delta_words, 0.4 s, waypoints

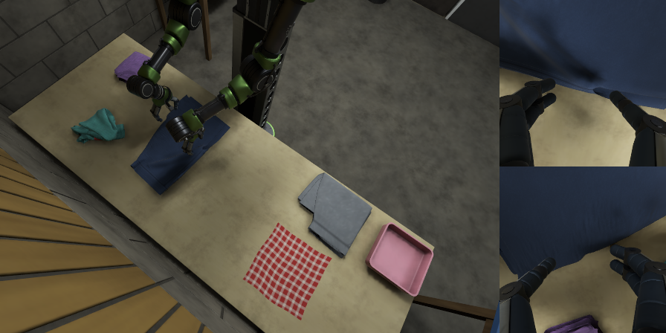R -309 1020 643, -4 100 -5, -73 -6 -68, 76, tips 0 -47 145, 12 46 146, -12 46 146. L -165 1019 482, -5 100 -5, 50 6 87, 75, tips 0 47 146, 12 -46 147, -12 -45 147. Base. Camera 1113, 8 93 35, 100 -8 0

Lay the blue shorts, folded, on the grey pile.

R right 4 down 40 near 21 tipaway 3 ccw 8 tipright 2 open 1t500500500i500500500m500500500 L right 12 down 41 away 13 tipaway 3 cw 9 tipright 3 open 1t500500500i500500500m500500500 B500500500
